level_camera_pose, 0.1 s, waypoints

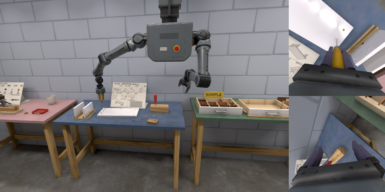R 377 485 1636, -12 84 53, 55 50 -66, 94. L -478 585 1679, 0 100 0, -95 0 -33, 27. Base. Camera 748, -1 32 95, 100 4 0
R594621659488584553555550434094 L381646670500600500405500467027 B500500500

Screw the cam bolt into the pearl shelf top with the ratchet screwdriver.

R595621659488584553555550434094 L381648669500600500400500507000
